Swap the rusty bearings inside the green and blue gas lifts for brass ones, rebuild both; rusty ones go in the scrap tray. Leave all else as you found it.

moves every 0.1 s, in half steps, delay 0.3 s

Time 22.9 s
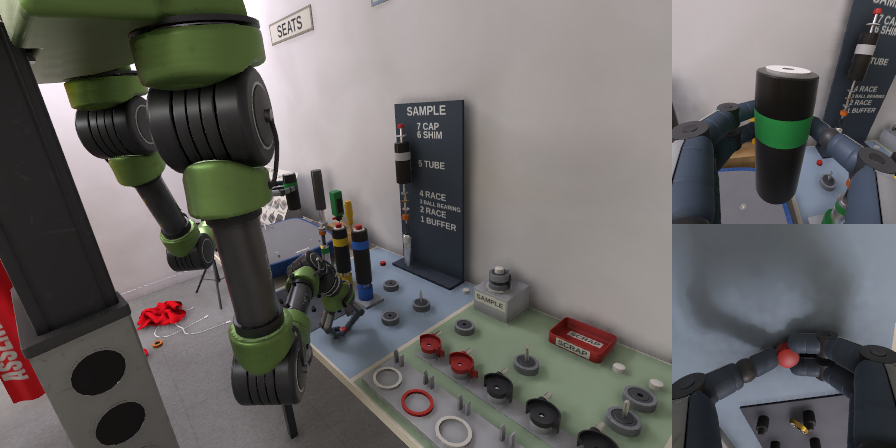C520 R487654453503600501411503455007t500488628i512512630m488512629e462597358 L450574563593500536536500407041t500528644i512470646m488470646e387591474

Rt500504498i500496498m500496498
Rt500499500i500501500m500501500
Rt500498500i500502500m500502500
Rt500497500i500503500m500502500
Rt500497499i500504499m500503499
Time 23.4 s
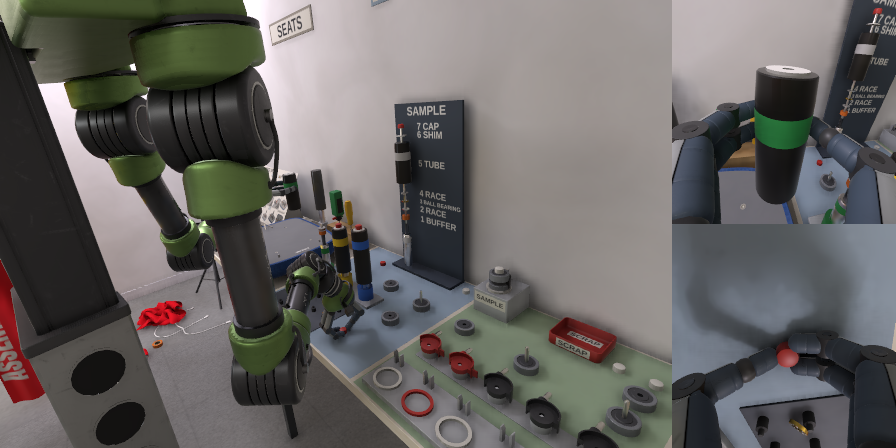C520 R487654453503600501411504455009t500487628i512513630m488513630e462597358 L450575563593500536536500407041t500528644i512470646m488470646e387591474

Rt500494500i500506500m500506500
Lt500463484
Rt500497501m500503501
hold
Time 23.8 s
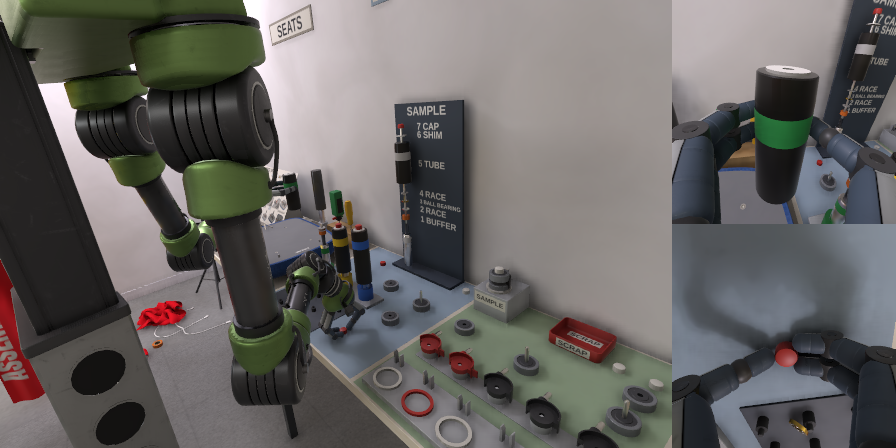C520 R487654453503600501411504455016t500483628i512516630m488516630e462597358 L450575563593500536536500407041t500528644i512470646m488470646e387591474

hold
R500496498
R500492498
R500484498
R500476498
R500462498
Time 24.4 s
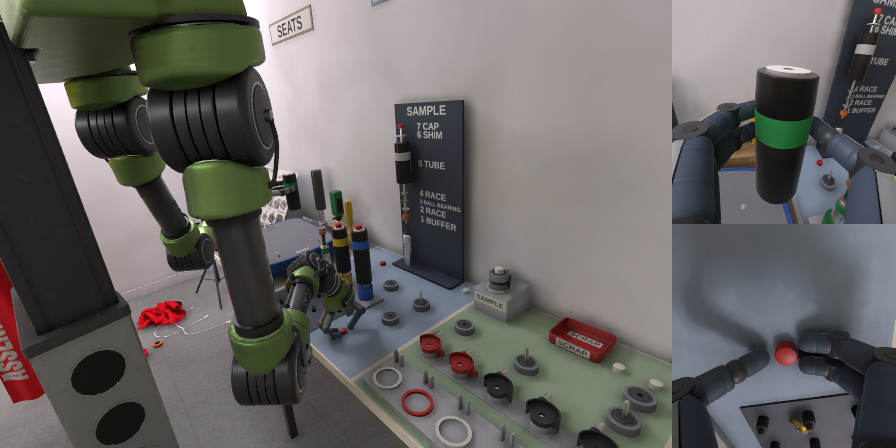C520 R487654453503600501411503455024t500479629i512520630m488520630e462597358 L450575563593500536536500407041t500529644i512470646m488470646e387591474

R498446500
R492426509
R483406523
R475392544
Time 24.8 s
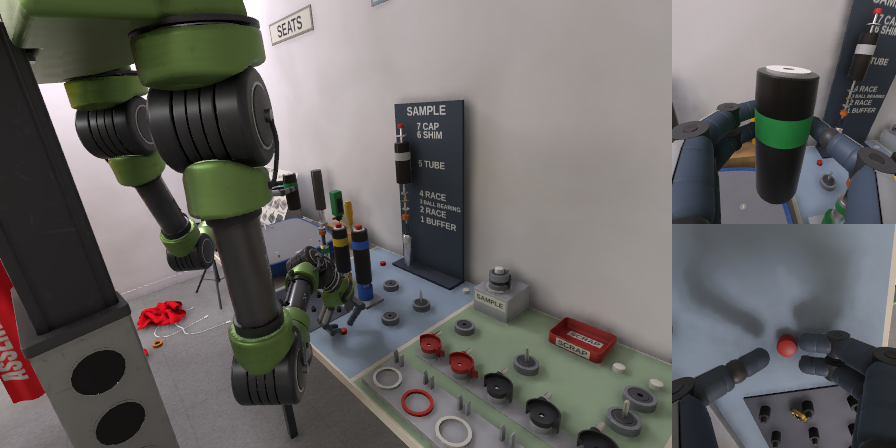C520 R487650454503600502411504455024t500479629i512520630m488520631e462597358 L450575563593500536536500407041t500529644i512470646m488470646e387591474

R467386563
R463388583500502502500
R462394592
R464400601498504502500
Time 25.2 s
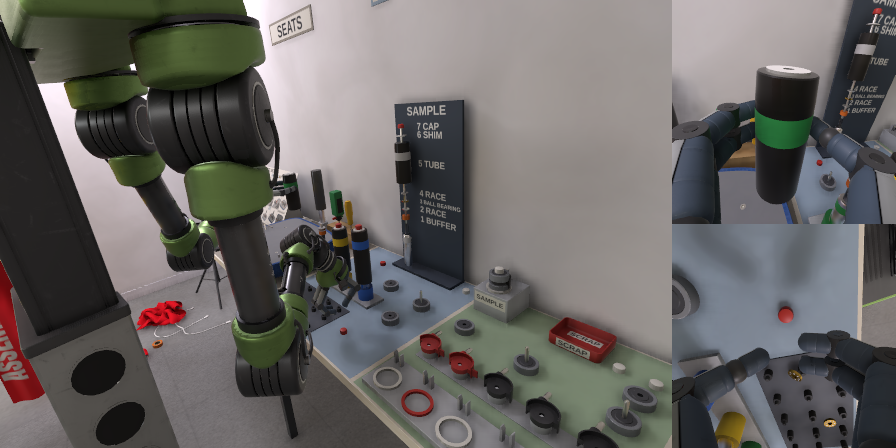C520 R484636458503600502411504455024t500479629i512520630m488520631e462597363 L450574562593500536536500407041t500529644i512470646m488470646e387591474

R467404606
R472406613500504502500
R475410615
R481416619499502504500
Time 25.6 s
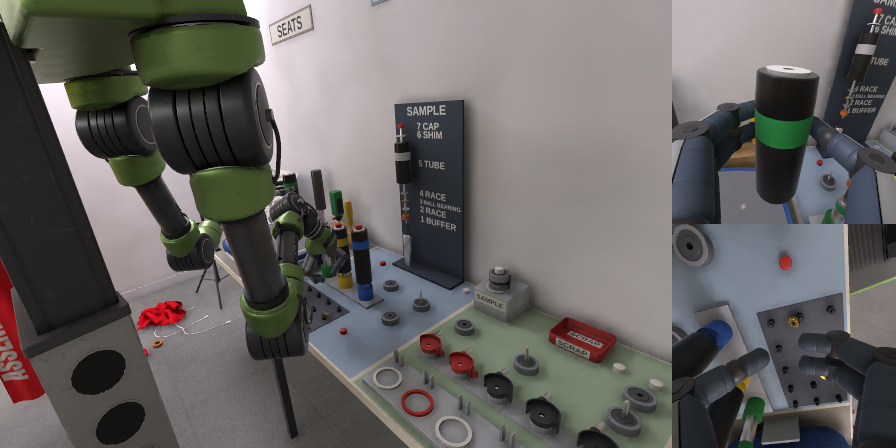C520 R478619473503600501410503456024t500479629i512520630m488520631e462595381 L450575563593500536536500407041t500529644i512470646m488470646e387591474

R484420621500502502500
R490424626500502502500
R493428627
R497432630502502502500
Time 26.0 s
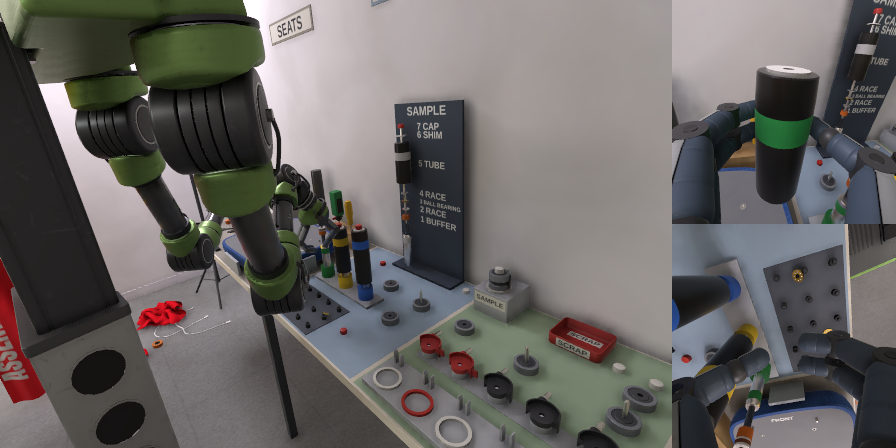C520 R474605492502600500410501457024t500479629i512520630m488520631e460587403 L450575563593500536536500407041t500529644i512470646m488470646e387591474

R501438631502502502500
R506450627
R510466616502502500500
R510490585
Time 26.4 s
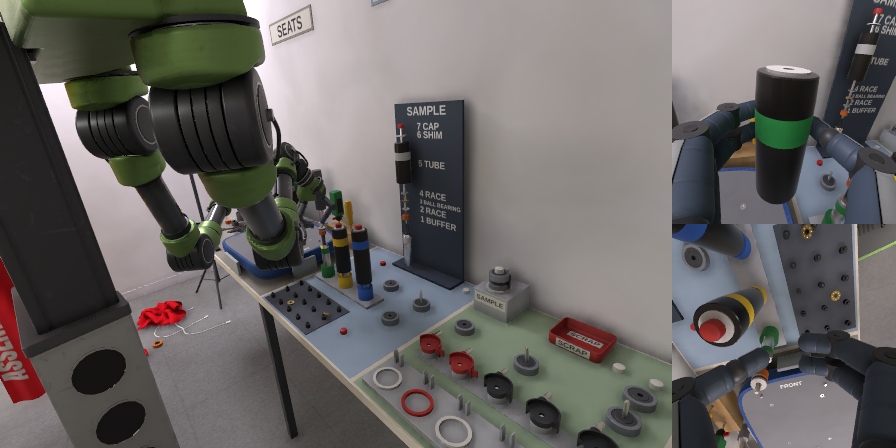C520 R473594514501600499409500458024t500479629i512520630m488520631e460572424 L450575563593500536536500407041t500529644i512470646m488470646e387591474

R508508554
R505516525
hold
hold
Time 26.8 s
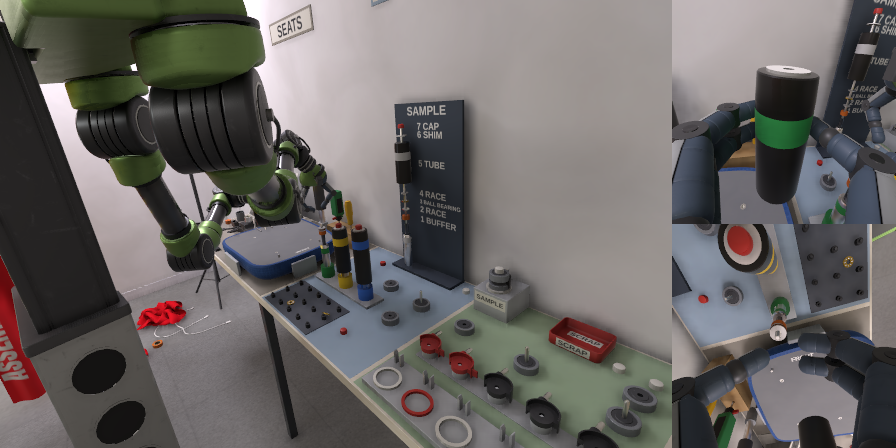C520 R474589532500600499409500459024t500479629i512520630m488520631e460553439 L450575563593500536536500407041t500529644i512470646m488470646e387591474

hold
hold
hold
Rt500498503i500502503m500502502
Rt500486512i500513511m500513511
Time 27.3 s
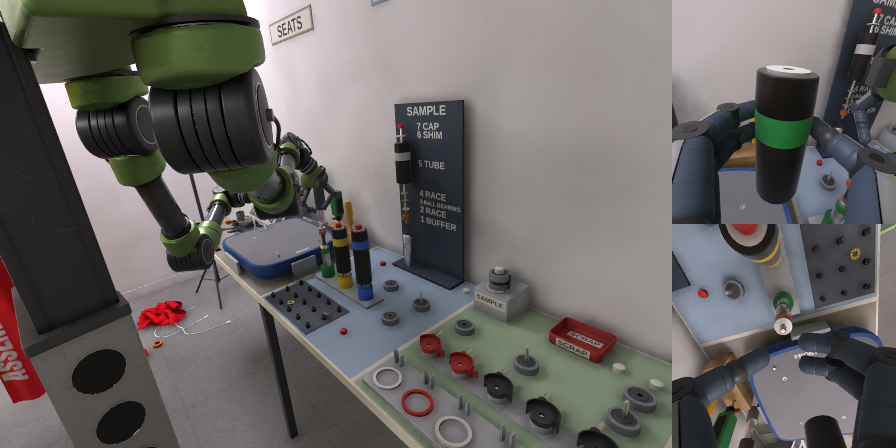C520 R475591534500600500409500459024t500479629i512520630m488520631e460550441 L450574562593500536536500407041t500529644i512470646m488470646e387591474

Rt500467517i500532517m500533517
Rt500455513i500541514m500542514
Rt500462504i500535505m500536505
Rt500479499i500521499m500521499
Rt500491498i500512498m500512498
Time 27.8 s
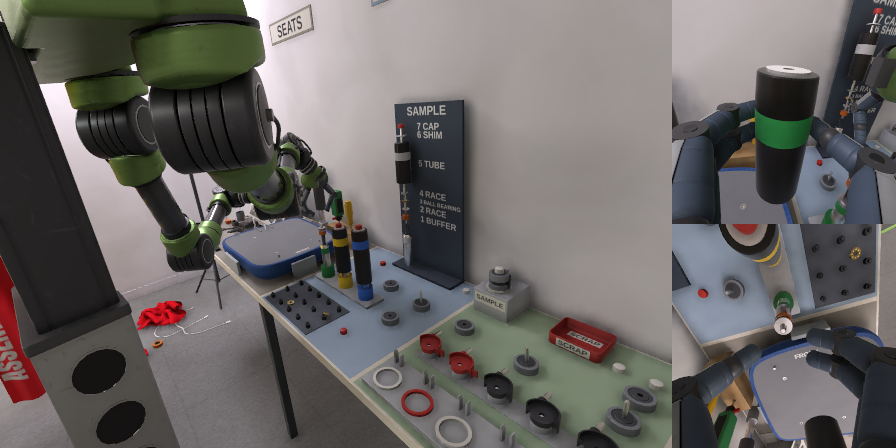C520 R475591534500600500409500459053t500464641i512534642m488534642e460550441 L450575563593500536536500407041t500529644i512470646m488470646e387591474

Ri500507499
Rt500498500
Rt500512501i500492501m500493501
Rt500525504i500478505m500478505 Lt500464485m500535485
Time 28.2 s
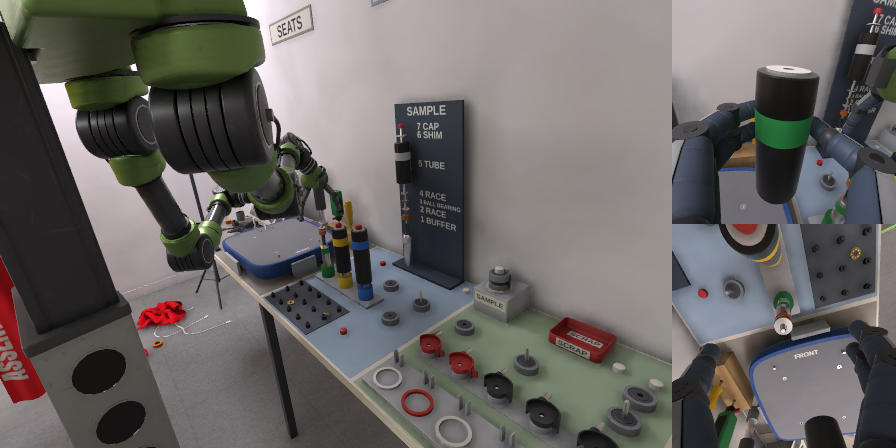C520 R475591534500600500409500459126t500427646i512570647m488570647e460550441 L450575563593500536536500407041t500529644i512470646m488470646e387591474

Rt500541505i500469506m500469506
Rt500541500i500469503m500469503
Rt500531496i500471500m500471500
Rt500517495i500479497m500479497
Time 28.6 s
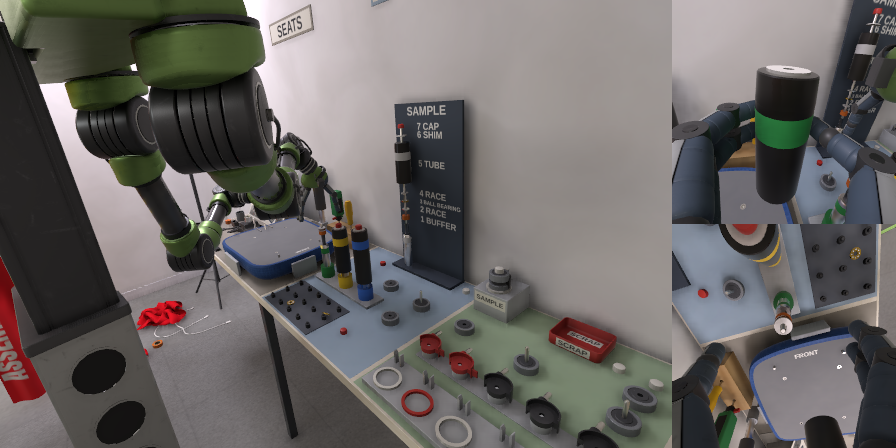C520 R475591534500600500409500459110t500437647i512565649m488565649e460550441 L450575563593500536536500407041t500529644i512470646m488470646e387591474

Ri500484496m500484496
Ri500489496m500489496
Ri500493497m500493497
hold
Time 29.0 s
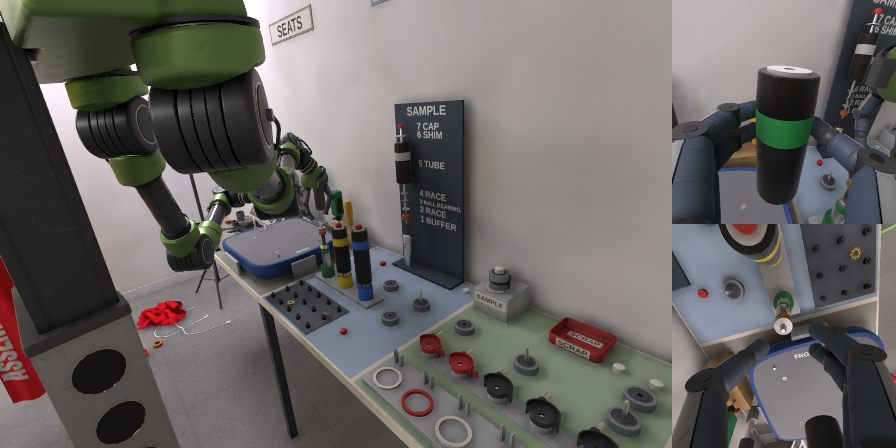C520 R475591534500600500409500459033t500479647i512529651m488529651e460550441 L450575563593500536536500407041t500529645i512471646m488471646e387591474

hold
R501512496
R501528496
R501544494
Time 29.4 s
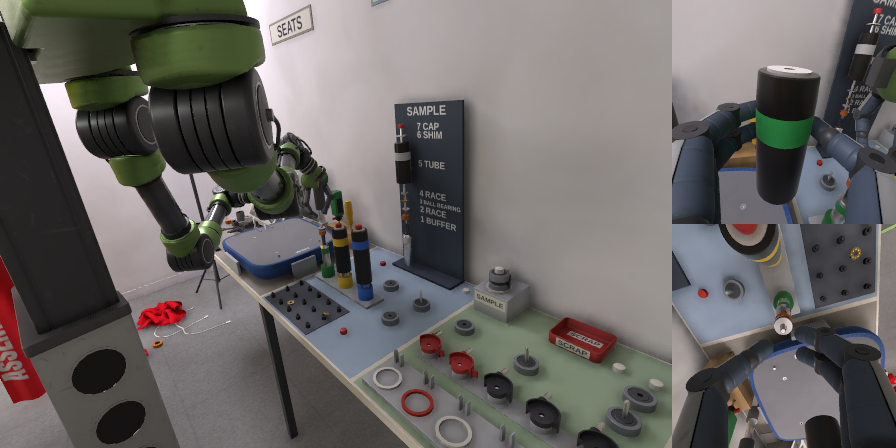C520 R475591534500600500409500459020t500481645i512518647m488518647e460550441 L450575563593500536536500407041t500529645i512471646m488471646e387591474

R501548494
R501544496
R501536496
R501522496
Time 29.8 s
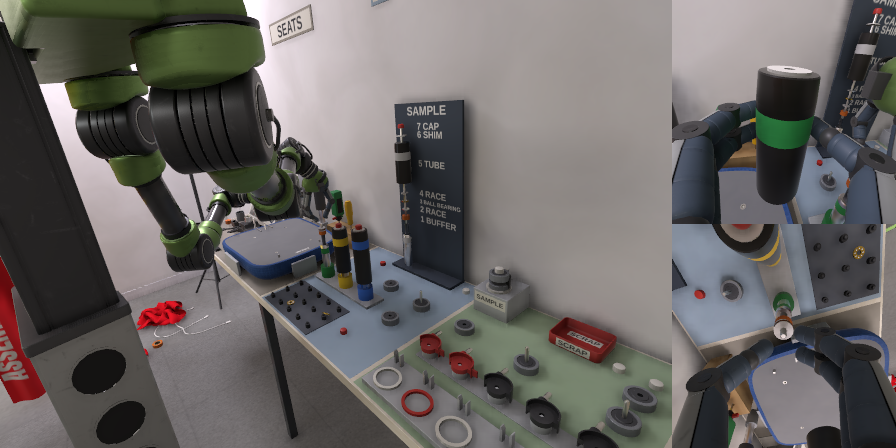C520 R475596534500600500409500459020t500481645i512518647m488518647e460550441 L450575563593500536536500407041t500529645i512471646m488471646e387591474

hold
hold
hold
hold
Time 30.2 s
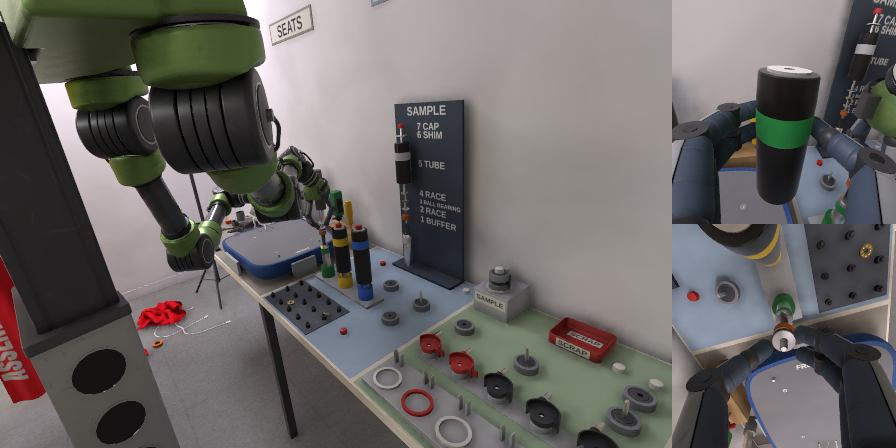C520 R475602534500600500409500459020t500481645i512518647m488518647e460551440 L450575563593500536536500407041t500529645i512471646m488471646e387591474

Rt500505500i500495500m500495500
R498496498
Rt500505500i500495500m500495500
Rt500505500i500495500m500494500
R499498496t500505500i500495500m500495500
Rt500505500i500494500m500494500
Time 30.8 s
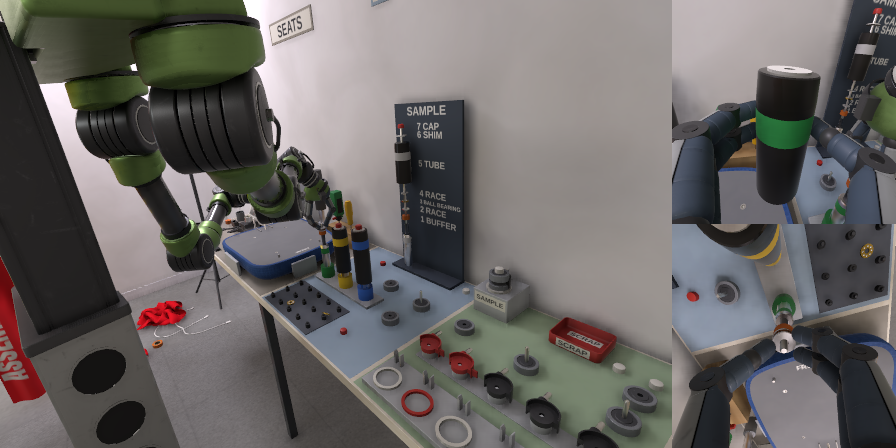C520 R475602534500600500409500459014t500484646i512515647m488515647e460552440 L450575563593500536536500407041t500529645i512471646m488471646e387591474

Rt500500499i500494500m500494500
Rt500503499i500497499m500498499
Rt500507497i500495497m500495497
Rt500512496i500493496m500493496
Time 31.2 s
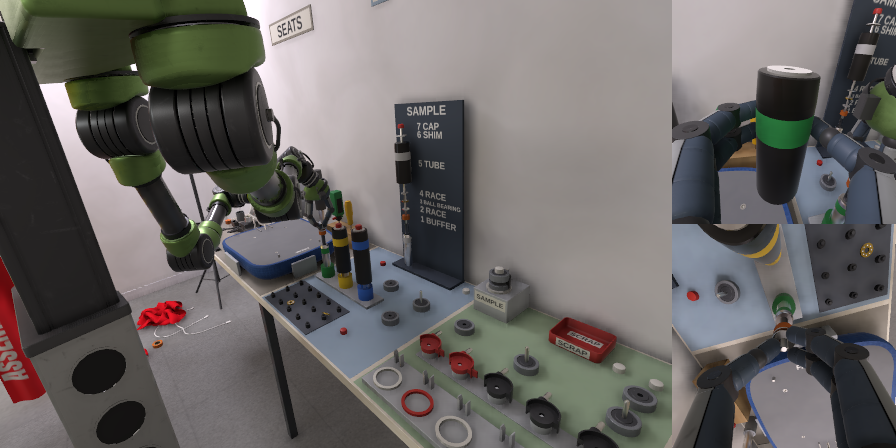C520 R475602535500600500409500459005t500488646i512510647m488510647e460551440 L450575563593500536536500407041t500529645i512471646m488471646e387591474

Rt500512495i500491496m500491496
hold
R499496496
R499494496
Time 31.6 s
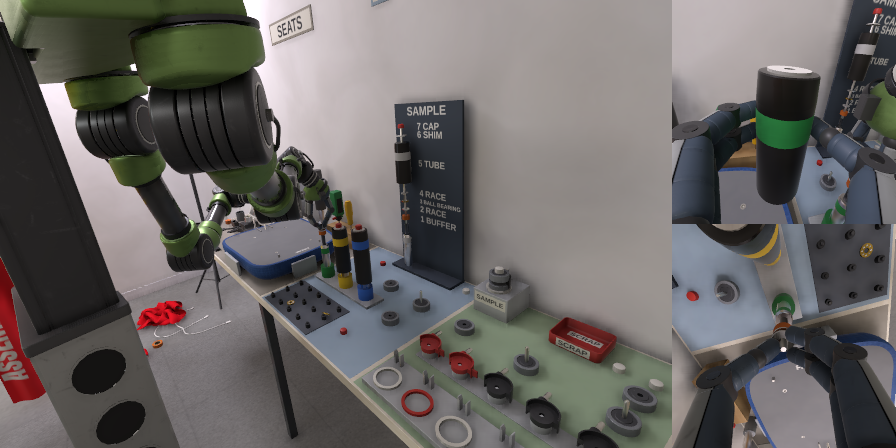C520 R475602534500600500409500459004t500488646i512510647m488510647e460551440 L450575563593500536536500407041t500529645i512471646m488471646e387591474

R501488496
R501478496
R501464496
R499452496
R494452489
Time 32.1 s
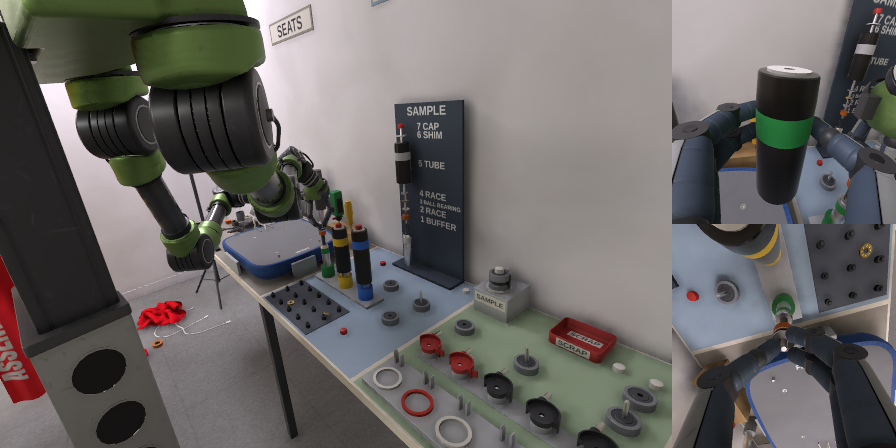C520 R475602534500600500409500459004t500488646i512510647m488510647e460551440 L450575563593500536536500407041t500529645i512471646m488471646e387591474

R485464475
R472492456
R456524434
R446556422
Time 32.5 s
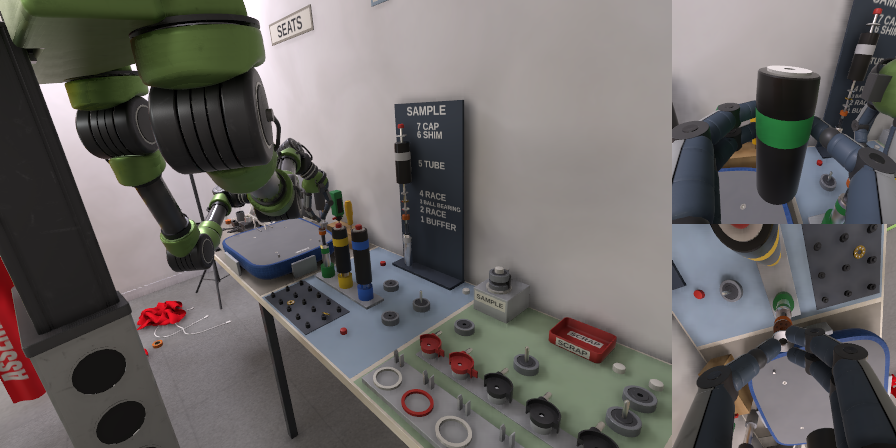C520 R475595534500600500409500459004t500488646i512510647m488510647e460551441 L450574563593500536536500407041t500529645i512471646m488471646e387591474

R445582418500498500500
R450602425
R457616437
R467624451498498500500
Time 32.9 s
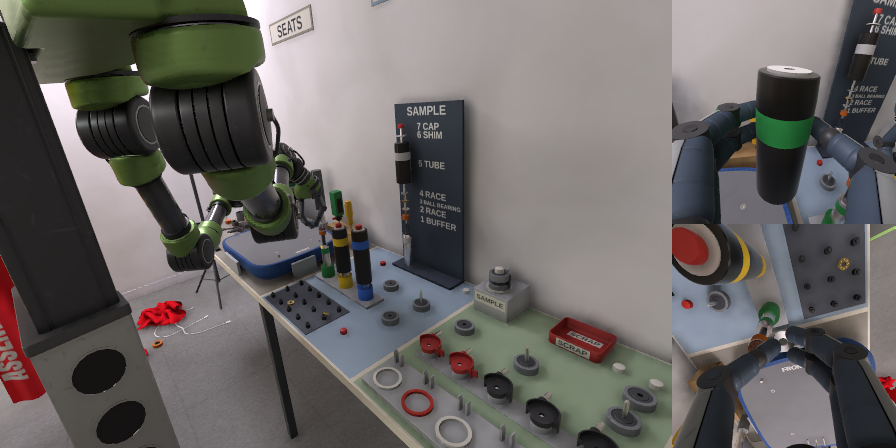C520 R468599525500600500409500459004t500488646i512510647m488510647e457560434 L450575563593500536536500407041t500529645i512471646m488471646e387591474

R477626463
R485616475
R491594484
R496564491
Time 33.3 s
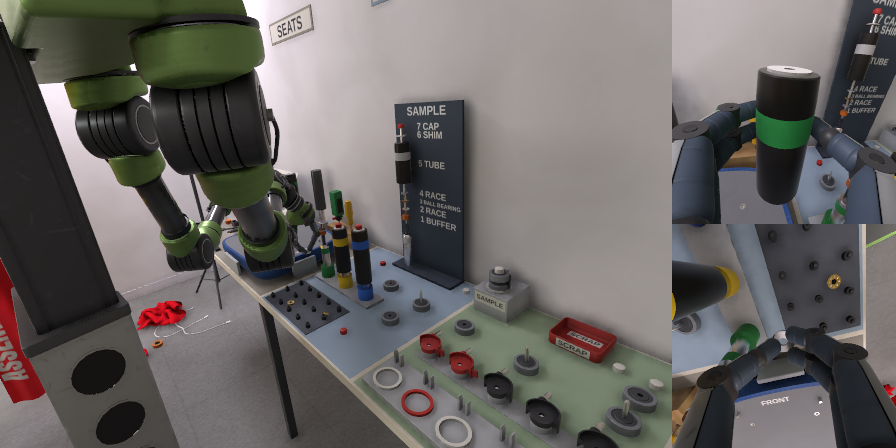C520 R461617515500600500409500458004t500488646i512510647m488510647e455572423 L450574563593500536536500407041t500529645i512471646m488471646e387591474

hold
hold
hold
R501500496502500500500
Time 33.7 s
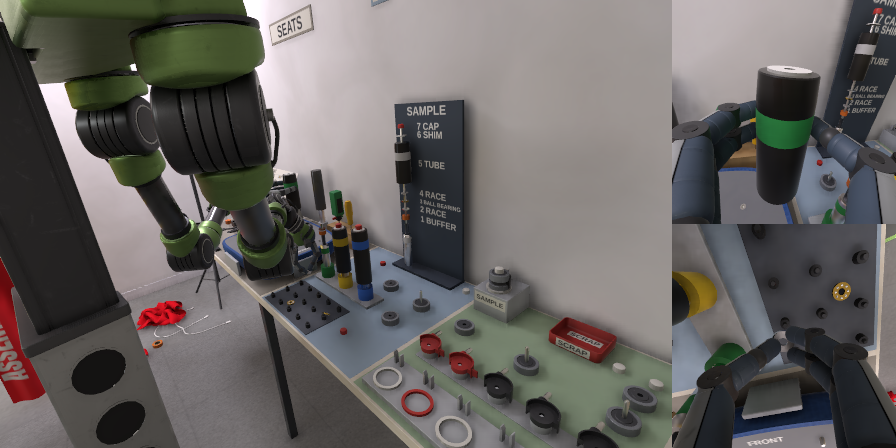C520 R460632513501600499409500458004t500488646i512510647m488510647e454575420 L450575563593500536536500407041t500529645i512471646m488471646e387591474

hold
hold
R498516500
R495536503
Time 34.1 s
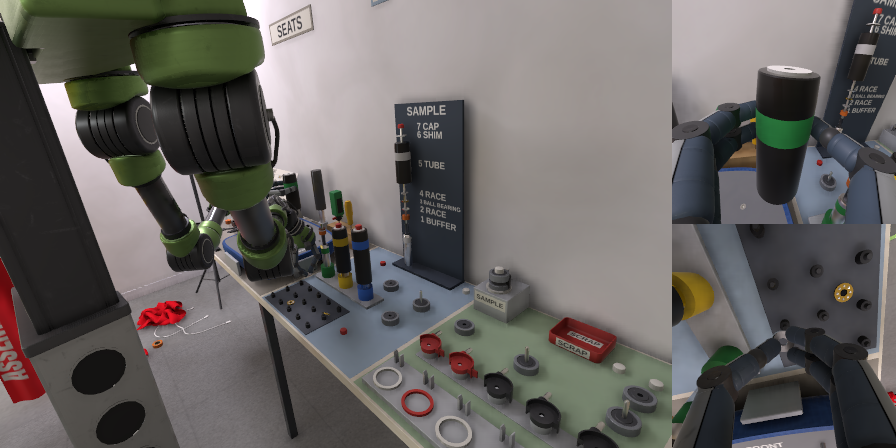C520 R460633513500600499409500458004t500488646i512510647m488510647e454575419 L450575563593500536536500407041t500529645i512471646m488471646e387591474

R493552503
R496556501
R496548499
R498538498
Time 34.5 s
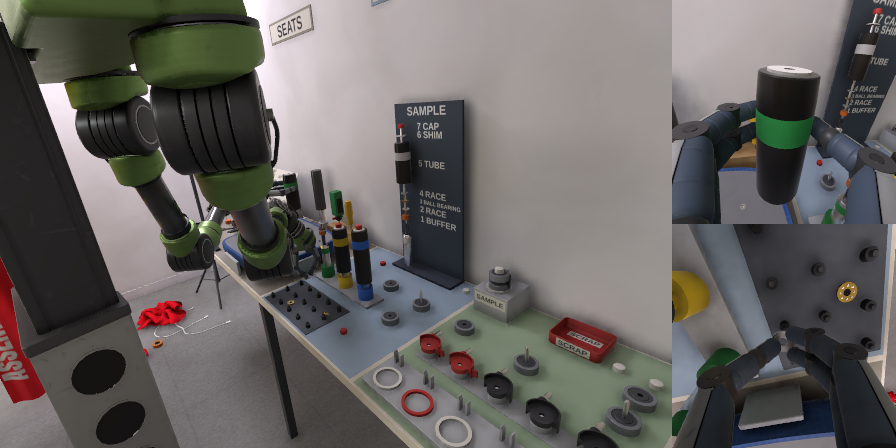C520 R459637513500600500409500458004t500488646i512510647m488510647e454575420 L450574563593500536536500407041t500529645i512471646m488471646e387591474

R498524498
hold
hold
hold
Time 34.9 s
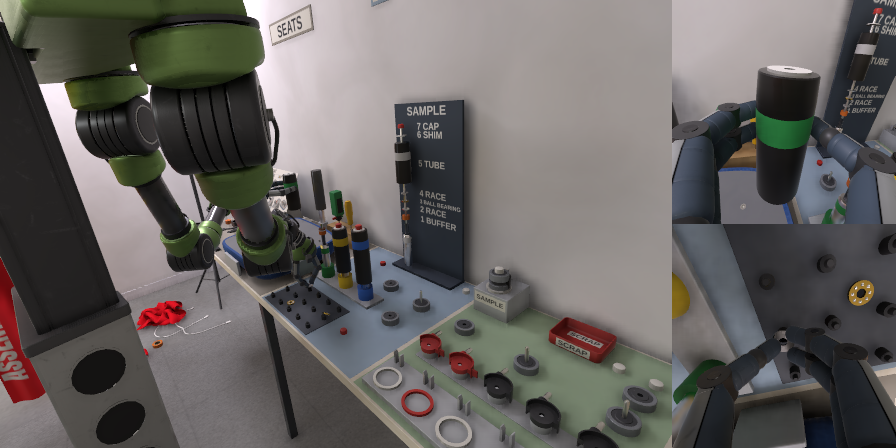C520 R459645514500600500409500458004t500488646i512510647m488510647e454574421 L450575563593500536536500407041t500529645i512471646m488471646e387591474

hold
Rt500510495i500492496m500493496
R501500496t500502498i500499498m500500498
Rt500494499i500507499m500507499
R501498496t500490500i500509500m500510500
